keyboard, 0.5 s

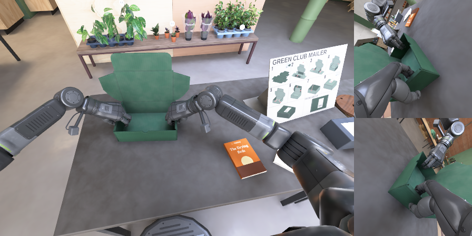R 1 552 436, -4 95 30, -100 -4 -3, 4, tips 14 41 122, 23 60 123, 7 59 124, -10 43 55, -22 41 51. L -244 549 428, 0 95 30, -100 2 -5, 33, tips 15 -23 125, 24 -70 125, 6 -71 126, -10 -40 66, -21 -39 60. Base. Head -10 48. Camera 597, 0 77 64, 100 -1 0

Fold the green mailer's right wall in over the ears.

R> f4 k2 l2 x4 L> x1
